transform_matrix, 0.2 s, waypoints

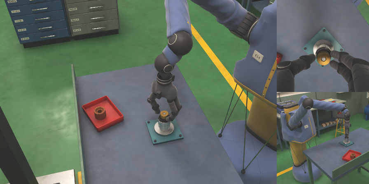R 794 -33 977, -1 0 -100, -37 93 0, 39, tips 0 -32 176, 15 30 178, -15 30 178. Base. Camera 1359 667 1886, -40 -64 -66, -82 57 -5
matrix: -0.928 -0.373 -0.005 0.794 -0.373 0.928 -0.004 -0.033 0.006 -0.002 -1.000 0.977; gripper: 0.039; thumb: 0.000 -0.032 0.176; index: 0.015 0.030 0.178; middle: -0.015 0.030 0.178
base: 0.000 0.000 0.000

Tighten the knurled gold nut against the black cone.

matrix: -0.683 -0.730 -0.004 0.794 -0.730 0.683 -0.005 -0.032 0.006 0.000 -1.000 0.978; thumb: 0.000 -0.031 0.176; middle: -0.015 0.031 0.178
